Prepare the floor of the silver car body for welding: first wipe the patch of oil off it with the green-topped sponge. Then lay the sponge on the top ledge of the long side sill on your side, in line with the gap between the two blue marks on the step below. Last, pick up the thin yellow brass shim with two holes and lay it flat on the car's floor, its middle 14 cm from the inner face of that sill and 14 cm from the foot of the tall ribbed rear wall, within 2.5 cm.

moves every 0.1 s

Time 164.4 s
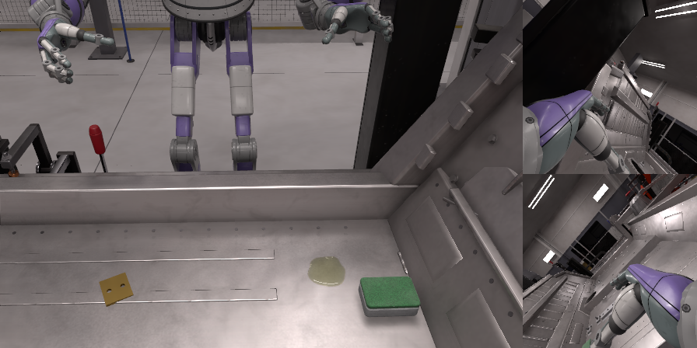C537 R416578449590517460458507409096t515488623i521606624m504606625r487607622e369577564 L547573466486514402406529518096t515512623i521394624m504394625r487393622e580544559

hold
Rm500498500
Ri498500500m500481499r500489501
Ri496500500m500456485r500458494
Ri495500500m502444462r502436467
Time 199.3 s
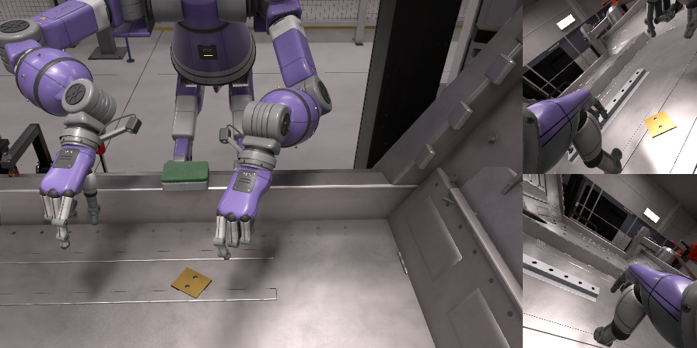C537 R421626380501595468485468406047t516504623i515589624m506543574r490540566e373583472 L486640383500599483538516591039t515490615i515416616m506456574r490460566e526618478

R462478499494491505500 L454530501511510499500
R469482499495492504500 L457532501510509499500
R477486499496495503500 L465532501509508498500
R484491500498497502500 L473530500507506499500
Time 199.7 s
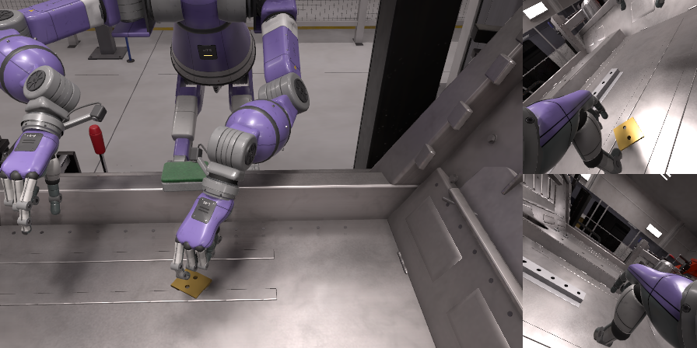C537 R409619380499592461496461408047t516504623i515589624m506543574r490540566e363580479 L470653384500600497550502587039t515490615i515416616m506456574r490460566e512613474

R493496500499498501500 L483523499504504500500
L489517500503503500500
L495508500
hold
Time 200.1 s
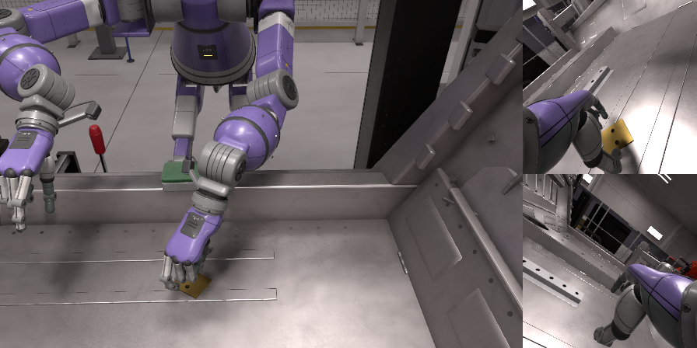C537 R408619380499592461498461408047t516504623i515589624m506543574r490540566e361579480 L466659384500600501553499585039t515490615i515416616m506456574r490460566e506610472

R500500500
hold
hold
hold
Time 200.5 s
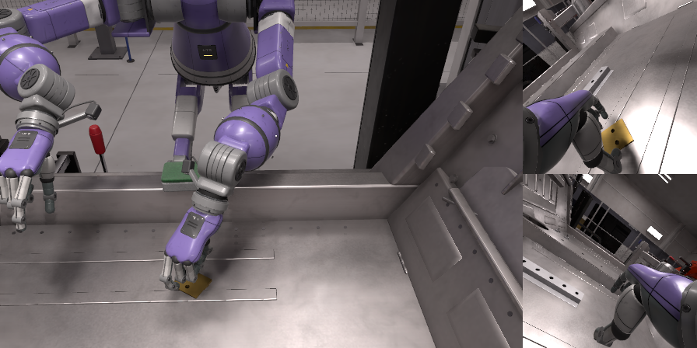C537 R408619380499592461498461408047t516504623i515589624m506543574r490540566e361579480 L466659384500600501553499585039t515490615i515416616m506456574r490460566e506610472

hold
L501500500
hold
hold
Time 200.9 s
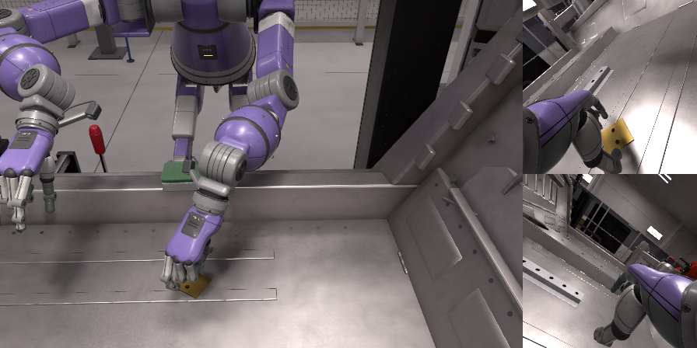C537 R408618380499592461498461408047t516504623i515589624m506543574r490540566e361579480 L466659384500600501553499585039t515490615i515416616m506456574r490460566e506611472

hold
L500502500
L500504500
L500506500500499500500
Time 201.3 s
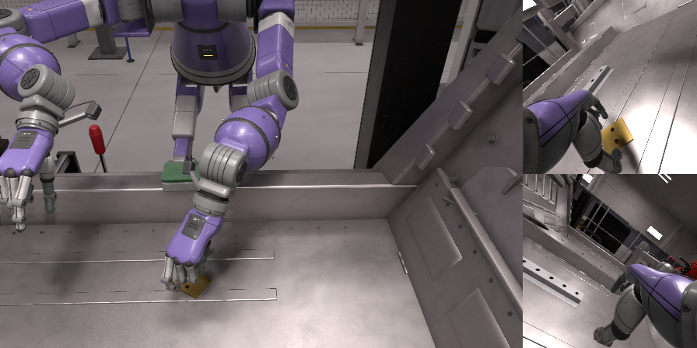C537 R408618380499592461498461408047t516504623i515589624m506543574r490540566e361579480 L466660384500600501552499585039t515490615i515416616m506456574r490460566e506611472

L499506499
L499506500
L500505500500499500500
L501506500
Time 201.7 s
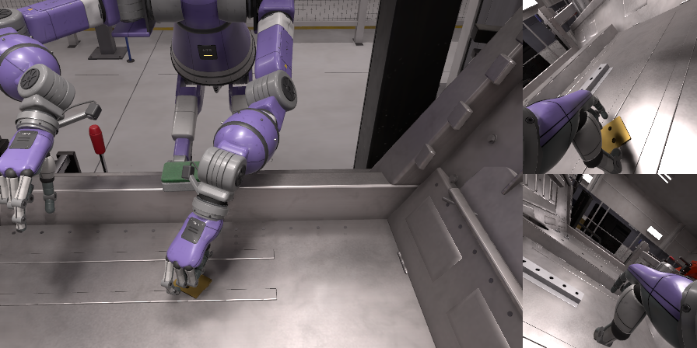C537 R408618380499592461498461408047t516504623i515589624m506543574r490540566e361579480 L466662383500600501551499586039t515490615i515416616m506456574r490460566e505611472

L500506499
L499506499
L500506500
L500506500
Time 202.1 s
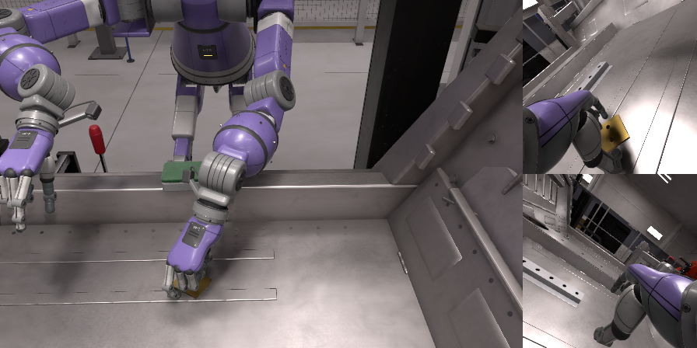C537 R408618380499592461498461408047t516504623i515589624m506543574r490540566e361579480 L466664383500600501551499586039t515490615i515416616m506456574r490460566e504611472

L500507500
L500500500
hold
Li500500501
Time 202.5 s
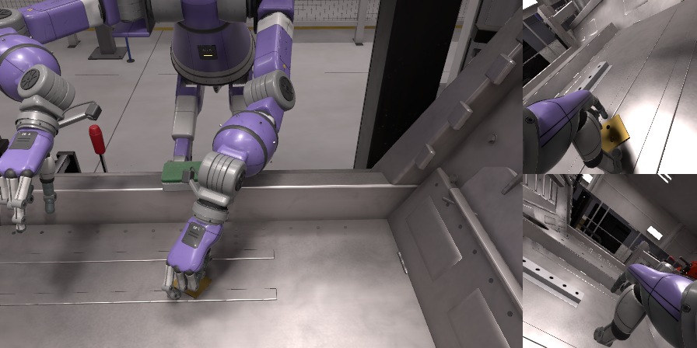C537 R408619380499592461498461408047t516504623i515589624m506543574r490540566e361580480 L466664383500600501551499586040t515491615i515416616m506456574r490460566e504611472

hold
hold
hold
L500504500500499500500t501495493i501505493
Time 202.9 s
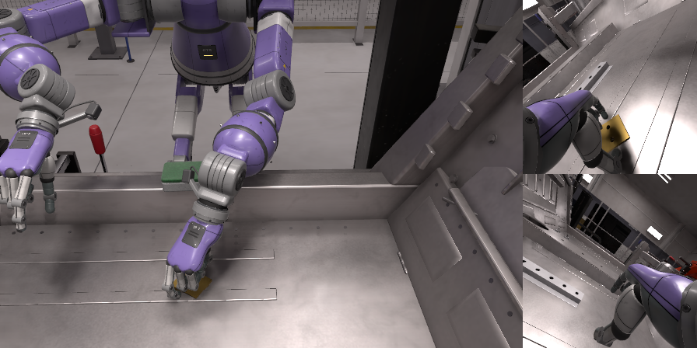C537 R408618380499592461498461408047t516504623i515589624m506543574r490540566e361579480 L466664383500600501551499586039t515490615i515416617m506456574r490460566e504611472

L499507501499499500500t500495493
L499507501t501495493i501504492
Lt500496496i500504496
Lt501495498i501504498
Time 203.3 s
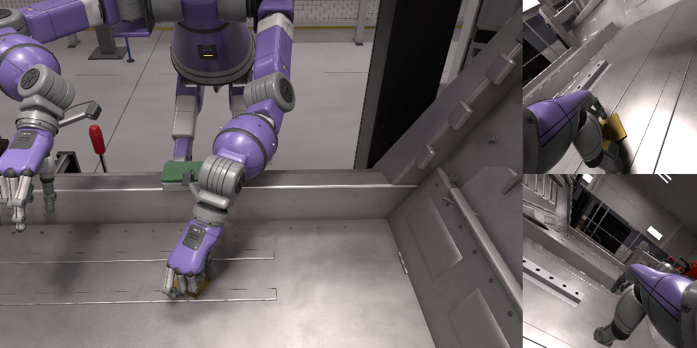C537 R408618380499592461498461408047t516504623i515589624m506543574r490540566e361579480 L466666383500600500550500586030t516484607i516422608m506456574r490460566e504612473

Li500505500
Lt500499500i500501500
Lt500496499i500504499m500500499r500500499
Lm500500498r500500498
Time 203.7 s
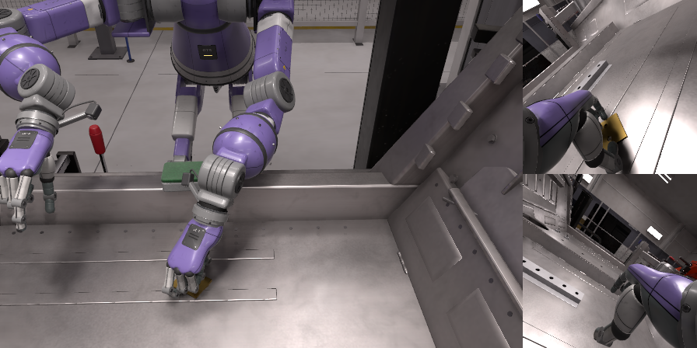C537 R408618380499592461498461408047t516504623i515589624m506543574r490540566e361579480 L466666383500600500550500586028t516483607i516423608m506456574r490460566e504612473

L500500500t500495499i501505499m500500497r500500497
L500496500t500494499
L500492500i501507498m500500498r500500498
L500487499t500493498m500500498
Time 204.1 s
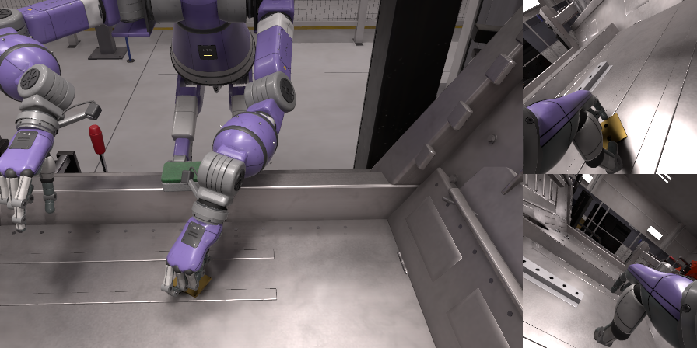C537 R408619380499592461498461408047t516504623i515589624m506543574r490540566e361579480 L466664383500600500550500586028t516482607i516423608m506456571r490460563e505612473

L500485500
L500488500t500492498i501509497m500500498r500499498
L501495500
Lt500491498i501510497
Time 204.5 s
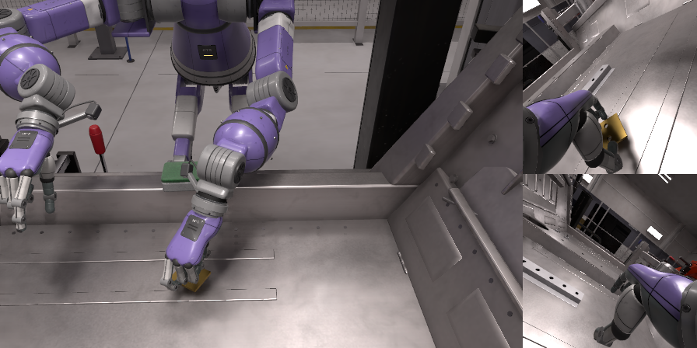C537 R408618380499592461498461408047t516504623i515589624m506543574r490540566e361579480 L466660383500600500550500586027t516482607i516423608m506456569r490459561e506612473

Lt501490497i502511496m500500499
L500499500
L506493501t501489497i502512496m500500499r500500499
L514486502
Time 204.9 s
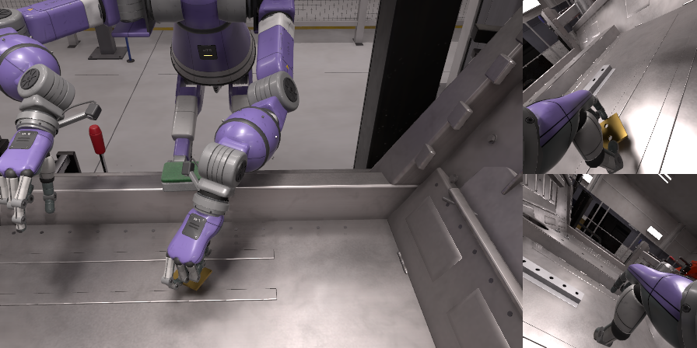C537 R408619380499592461498461408047t516504623i515589624m506543574r490540566e361579480 L467659383500600500550500586027t517482607i516423608m506456568r490459560e506612473

L525481503500497500500t500487496i502513495m500500499
L533482504500494500500
L541488506501489500500t499486496i502515495m500500498r500499499
L546494506501485500500
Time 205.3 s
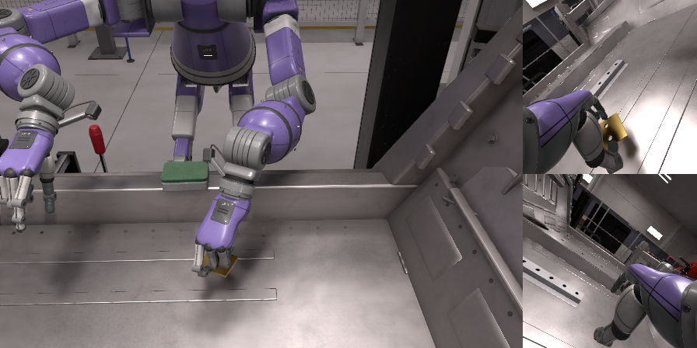C537 R408619380499592461498461408047t516504623i515589624m506543574r490540566e361579480 L481653385500600500540500592027t517482607i516423608m506456566r490458559e517615475

L547499506500482500500t499485495i502516494r500499499
L547500506500482500500
L546500506500482500500t501484494i503517493m500499499r500500499
L546499506500482500500
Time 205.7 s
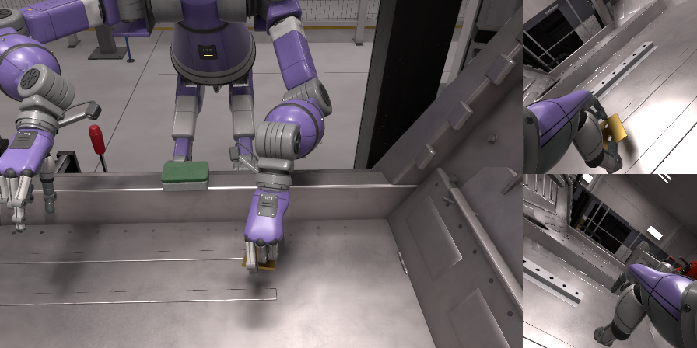C537 R408619380499592461498461408047t516504623i515589624m506543574r490540566e361579480 L501652388500600499515501599027t517482608i516423608m506456565r490458558e527620480

L545500506501482500500t500482494i503519493r500500499
L546500506501483499500
L547500506500482499500
L546500506500483500500t500481493i503520492m500500499r500500499e519501510
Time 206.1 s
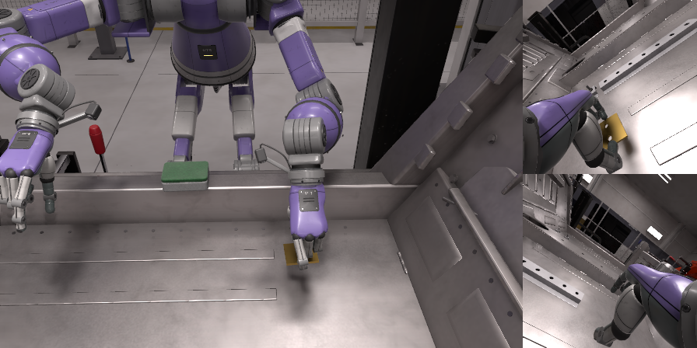C537 R408619380499592461498461408047t516504623i515589624m506543574r490540566e361579480 L520652390500600500490501600027t516482608i516423608m506455565r490458558e535622485

L542506506500485500500t501480492i504521491m500500498e517501509
L537513505500489500500
L527519503500494499500
L520521502500497499500r499499499
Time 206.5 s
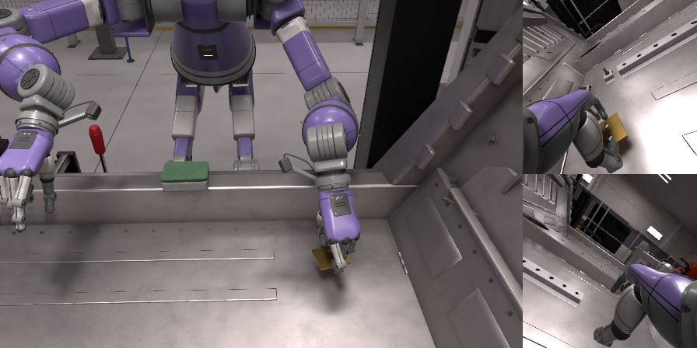C537 R408619380499592461498461408047t516504623i515589624m506543574r490540566e361579480 L533658392500600500477500597027t517481608i517423608m506455563r490458557e540623489

L511519502
L508517502
L504512500
L501509500
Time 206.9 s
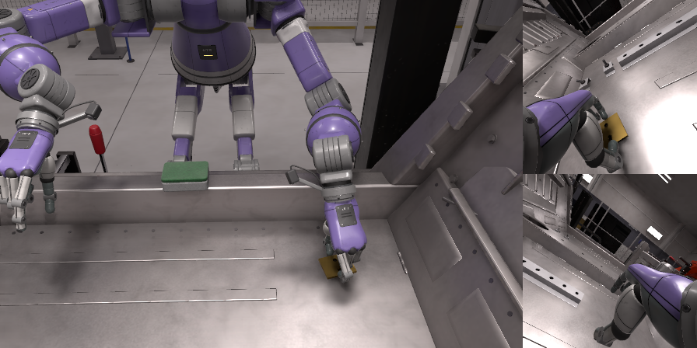C537 R408619380499592461498461408047t516504623i515589624m506543574r490540566e361579480 L536664393501600500476500597027t517481608i517423608m506455563r489457556e541625490

L499506500
hold
hold
hold
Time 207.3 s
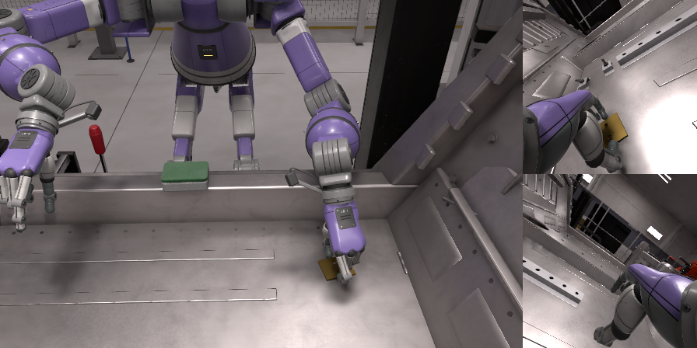C537 R408618380499592461498461408047t516504623i515589624m506543574r490540566e361579480 L536665393501600500477500597027t517481608i517423608m506455563r489457556e540625491

hold
hold
hold
L500498500t499484494i502518493
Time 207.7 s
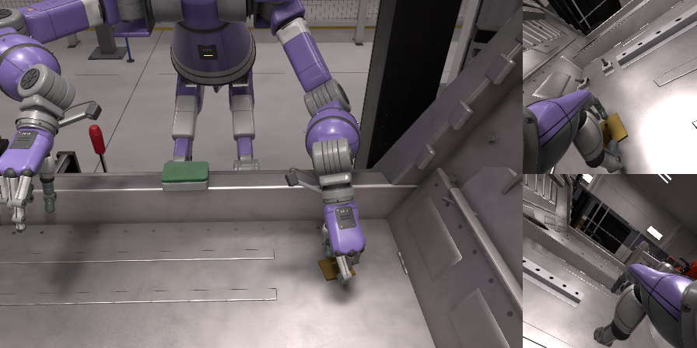C537 R408619380499592461498461408047t516504623i515589624m506543574r490540566e361579480 L536665393501600500477500597027t517481608i517423608m506455563r489457556e540625491

L500497500t500494498i501507498
L500495500t500501500i500499500
L500493500
L500487500t499502501i500497501
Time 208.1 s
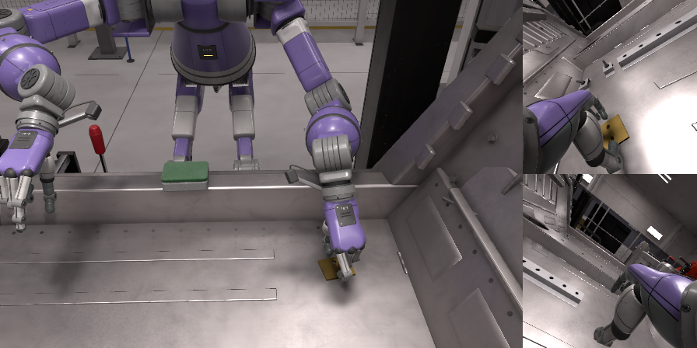C537 R408618380499592461498461408047t516504623i515589624m506543574r490540566e361579480 L536663393501600500477500597028t517482608i517422608m506455563r489457556e541625490

L500481500t499506504i499495505m500501503r500501502
L498472500498500500500t499510511i499490513m500500506r500501505
L495465501495500500500t499513514i499490515m500500506
L490463502490500499500t499513512i499489511m500500506r501501505
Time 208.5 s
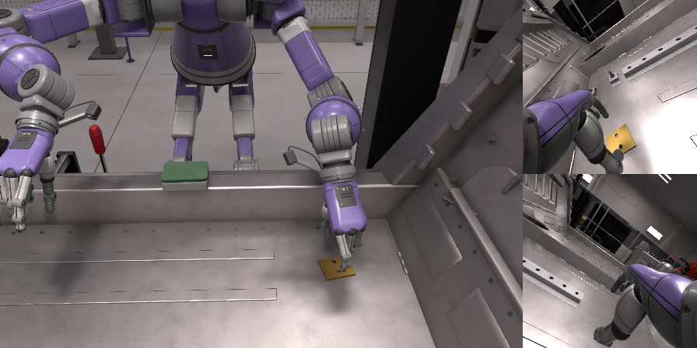C537 R408619380499592461498461408047t516504623i515589624m506543574r490540566e361579480 L535651393501600495477505597046t516494620i515410623m506456569r489458561e542623490

L486464503486500498500t502509506m500501505r501501505
L483466503484500498500t501503502m500501504
L484469503484500499500t501502500m500500503r500501503
L486473502486500499500t500501500e503505508
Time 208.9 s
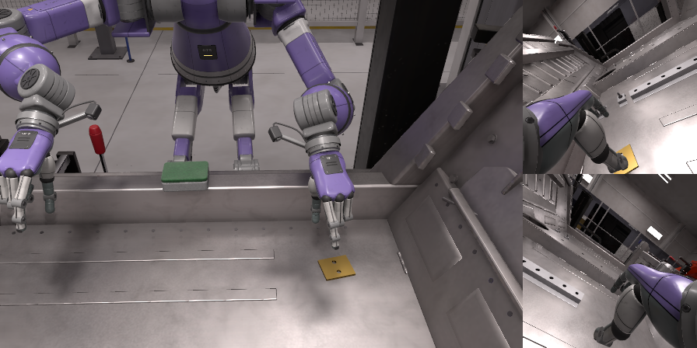C537 R408619380499592461498461408047t516504623i515589624m506543574r490540566e361579480 L528638393503596473477527593054t517500624i515406625m506457574r490459565e544627494

L489478501489500499500t498501500
L492484501492500499500
L494490501495500499500
L497495500497500500500
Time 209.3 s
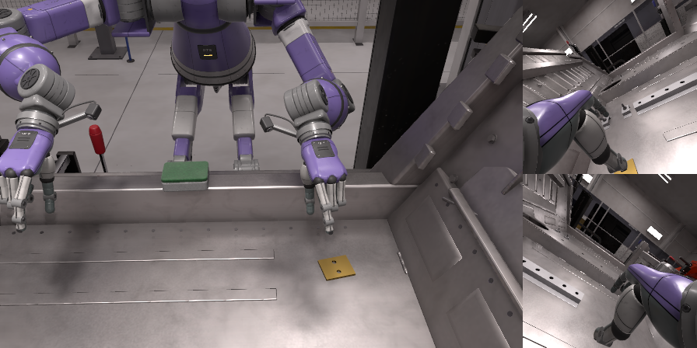C537 R408619380499592461498461408047t516504623i515589624m506543574r490540566e361579480 L525631393505593463477537590055t515501624i515406625m506456574r490460566e544628496

hold
hold
hold
hold
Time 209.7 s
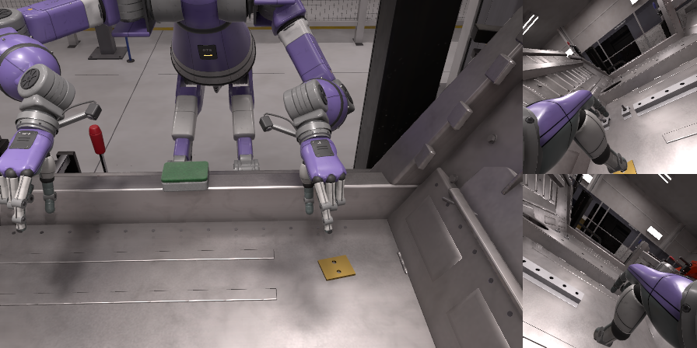C537 R408619380499592461498461408047t516504623i515589624m506543574r490540566e361579480 L525631393504593462477537590055t515501624i515406625m506456574r490460566e544628496

hold
hold
hold
hold
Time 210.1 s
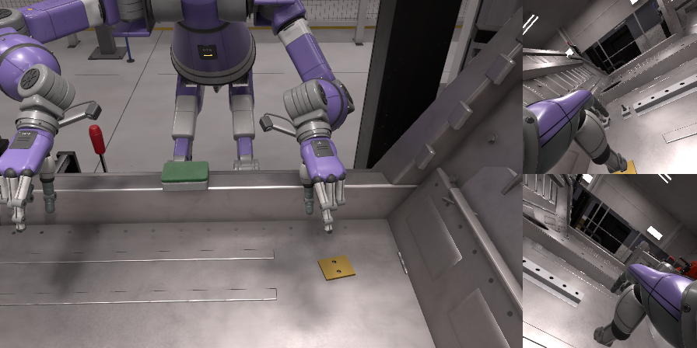C537 R408619380499592461498461408047t516504623i515589624m506543574r490540566e361579480 L525631393504593463477537590055t515501624i515406625m506456574r490460566e544628496

hold
hold
hold
hold
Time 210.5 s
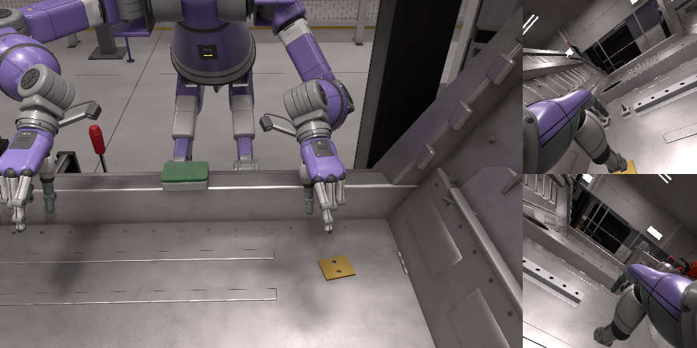C537 R408618380499592461498461408047t516504623i515589624m506543574r490540566e361579480 L525631393504593463477537590055t515501624i515406625m506456574r490460566e544628496

hold
hold
hold
hold
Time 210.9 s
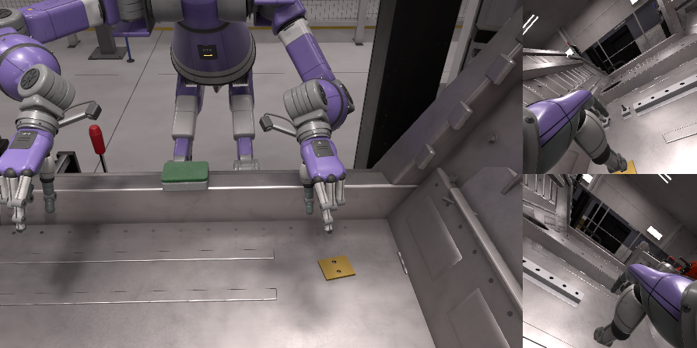C537 R408618380499592461498461408047t516504623i515589624m506543574r490540566e361579480 L525631393504593463477537590055t515501624i515406625m506456574r490460566e544628496

done
